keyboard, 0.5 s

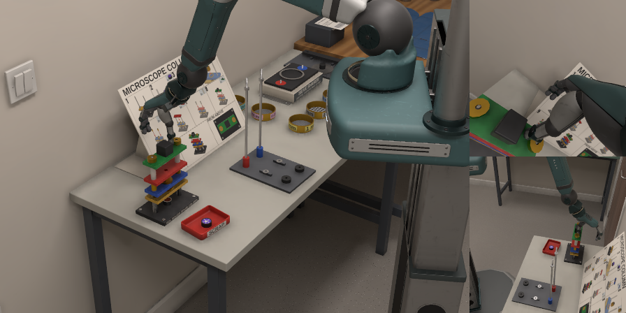R -201 1031 1773, 0 100 0, -78 0 63, 81, tips 22 -2 124, 24 93 125, 7 93 126. Base. Camera 1220, 0 53 85, 100 0 0

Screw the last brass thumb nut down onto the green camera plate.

> d17 w12 e2 x8 thumb -6 0 0 B 0 0 -0.1
